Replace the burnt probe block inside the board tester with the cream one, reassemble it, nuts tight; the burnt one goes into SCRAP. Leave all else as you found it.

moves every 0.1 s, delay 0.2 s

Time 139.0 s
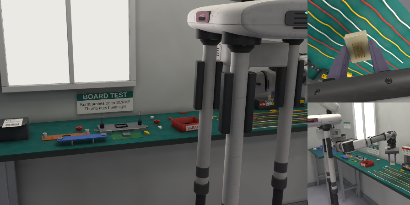C514 R652600686501600500463501407035e669553598

R442496496e496494517
R442496496500501500500e495494521
R443496495e493492524
R443496496500501501500e491491527
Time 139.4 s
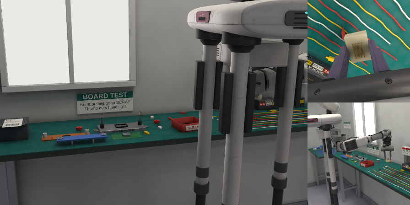C514 R632598684500600500461500408035e667550603

R443496496500501501500e489491530
R442496496e487490533
R443496495e484489535
R445496496500501501500e482490535
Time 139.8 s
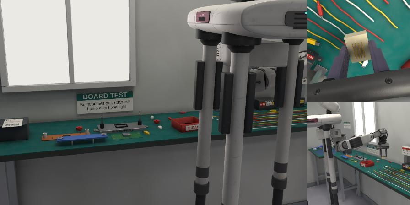C514 R606597682500600500460500408035e664547614

R449496496e481490533
R460497497
R473498498
R487499499
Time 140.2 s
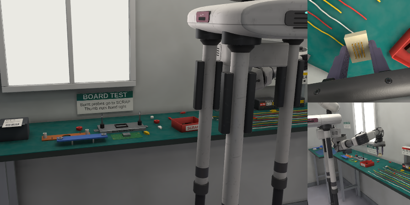C514 R587595681500600500459500409035e657542628

hold
R500500500
hold
hold
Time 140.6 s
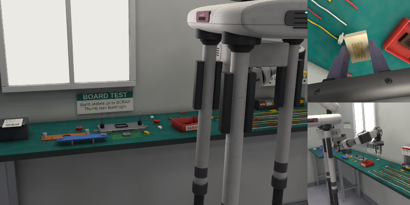C514 R577595680500600500459500409035e654541633

B499503502
B497509508
B495519516
B492528523
B490534528
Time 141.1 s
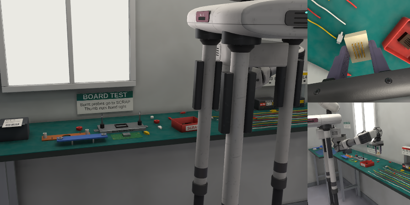C514 R577595680499600500459500409035e652541632

B489537531
B489536530
B491532527
B493524521
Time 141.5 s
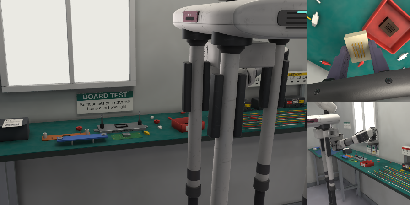C514 R552595672500600500467500406035e633541631

B496515513
hold
hold
hold
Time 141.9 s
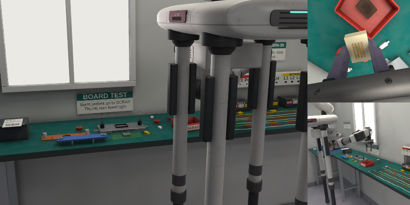C514 R534595666500600500472500404035e616541630

hold
hold
R492501498500498500500
R482503497500496500500
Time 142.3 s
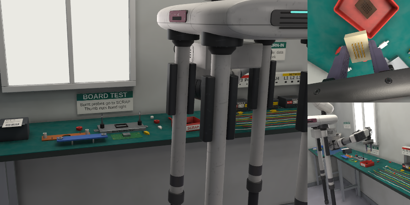C514 R534595665500600500472500404035e616541629

R467505494500493500500
R456507491500491500500e469497529
R447508489500489500500e461498534
R444509489500489500500e455497534
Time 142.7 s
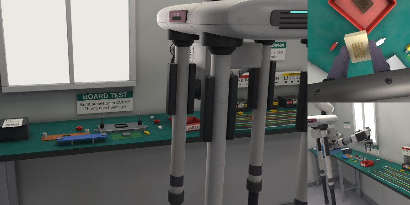C514 R527596664500600500477500403035e612542634

R443509489500489501500e452499532
R443509489500489501500
R443509489500488500500
R443510488500488500500e445504524
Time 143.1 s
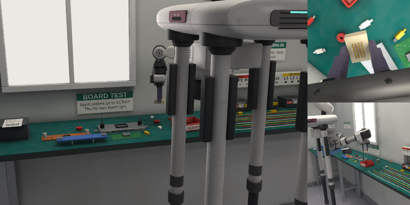C514 R505599660500600499492499400035e594540648

R443509489501488500500e444504520
R444510489501488501500e445504515
R447517489500488501500e446509512
R453526490500489501500
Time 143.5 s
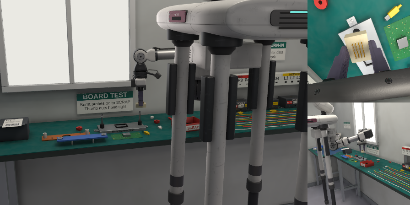C514 R482603655501600500509500400035e572542658

R466535493500491500500
R479539496501493500500
R491532499500495500500
R497521500e496508501
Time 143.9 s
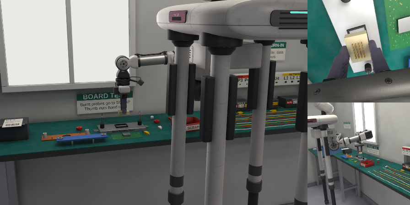C514 R465611652500600500522500403035e553547662

R501510501e500501500
R501503500e501499500
Re500500500
hold
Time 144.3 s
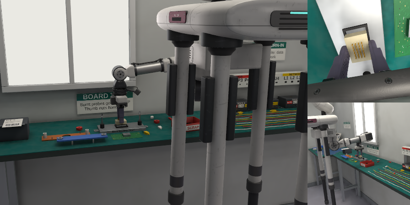C514 R461622651501600500528499404035e550552663

hold
hold
hold
R501499501
hold
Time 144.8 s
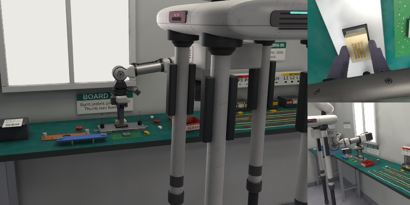C514 R461623651501600500528499404035e550552663

hold
hold
R501502500504500498500
R501504501506500497500
R500504500507500496500
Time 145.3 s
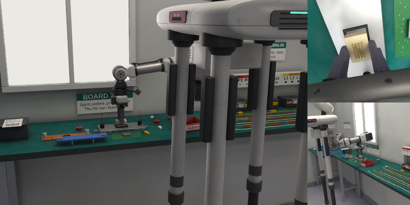C514 R462622651500600500528499404035e550552663

R499503500505501497500
R499502499
R500502500501500500500
R500501499
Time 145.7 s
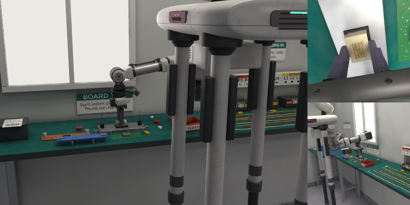C514 R462624652505600508528506404035e546550663

R500501499
R499501499498500501500
R500502500496500502500
R500503500495500503500
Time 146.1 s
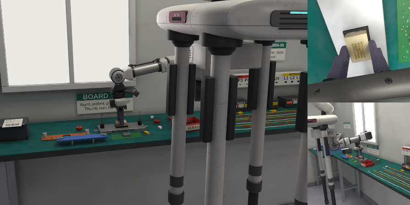C514 R462624651505600508528507404035e546550663

R500504501495500503500
R500504501496500502500
R500503501497500501500
R501502500
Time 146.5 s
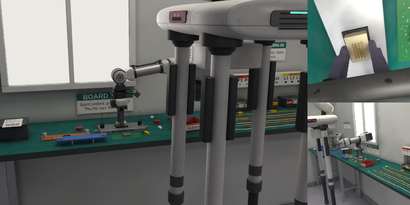C514 R462625651502600503528502404035e549553663

hold
hold
R500502500500500500514
hold
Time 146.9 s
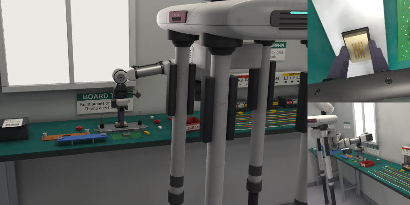C514 R462626652501600500528500404035e550554663

R500501500
hold
hold
hold
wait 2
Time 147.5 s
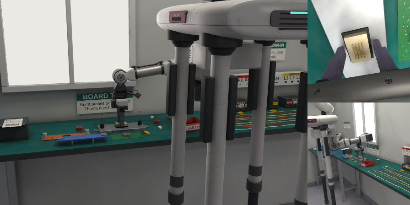C514 R462626652501600500528500404049e550555663

R500493500
R500485500500500500526
R500477499e500485498
R498475498
R489470494
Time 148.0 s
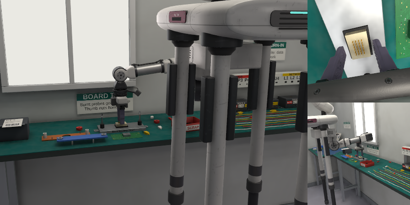C514 R462623652501600500528500404049e550553663

R478469489
R464476483
R455486478e453492494
R450494475e447495491
